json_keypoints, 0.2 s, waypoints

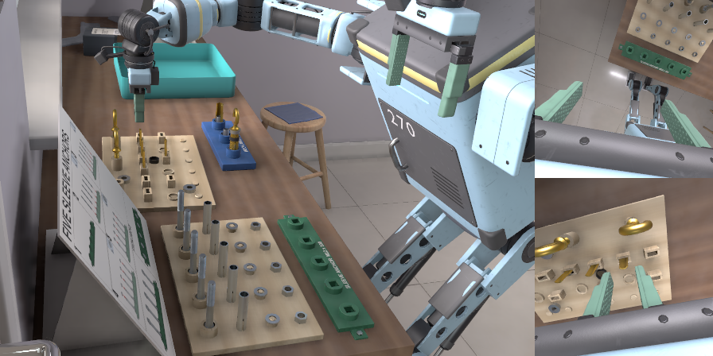R 587 -432 113, 0 -1 -100, -18 -98 1, 32. L 368 278 419, 0 0 -100, 0 -100 0, 110. Base. Camera 907 907 689, -40 -79 -47, -91 41 9
{"right": {"points": [586.2, -430.8, 233.2, 591.2, -406.0, 113.0, 581.8, -457.5, 113.4]}, "left": {"points": [367.4, 278.1, 538.8, 367.6, 213.1, 418.8, 367.4, 343.1, 418.8]}, "base": [0.0, 0.0, 0.000]}

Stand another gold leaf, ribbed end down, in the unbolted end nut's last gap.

{"right": {"points": [586.4, -430.9, 219.2, 590.6, -405.4, 99.1, 581.1, -456.9, 99.2]}, "left": {"points": [367.5, 278.1, 538.7, 367.7, 213.1, 418.7, 367.4, 343.1, 418.8]}, "base": [-0.1, 0.0, 0.000]}
